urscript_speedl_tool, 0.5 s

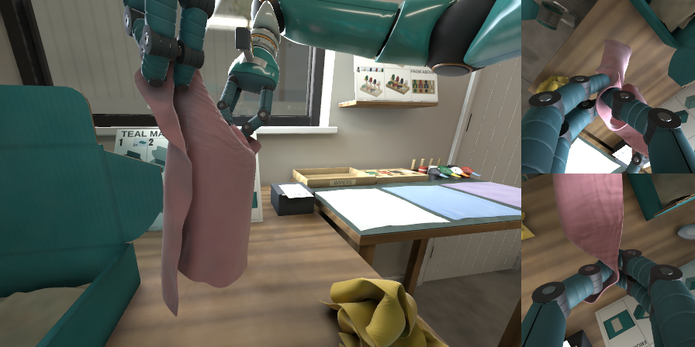R -38 15 323, -24 91 -33, -96 -17 23, 0, tips 0 -3 145, 12 3 147, -12 7 147. L -77 -46 162, 0 100 -1, -77 0 64, 0, tips 0 1 145, 12 -7 147, -12 -3 147. Base. Head -25 15. Camera 277, 0 26 97, 100 0 0

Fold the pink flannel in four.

speedl(in_tool([-0.001, 0.064, -0.001, 0.24, -0.35, -0.36]), a=5) # right
rq_move(255) # right
set_thumb([0.000, 0.000, 0.000]) # right
set_index([0.000, 0.000, 0.000]) # right
set_middle([0.000, 0.000, 0.000]) # right
speedl(in_tool([0.016, -0.012, 0.052, 0.00, 0.00, -0.61]), a=5) # left
rq_move(255) # left
set_thumb([0.000, 0.000, 0.000]) # left
set_index([0.000, 0.000, 0.000]) # left
set_middle([0.000, 0.000, 0.000]) # left
set_base([0.000, 0.000, 0.000])
set_head([0.00, 0.00])
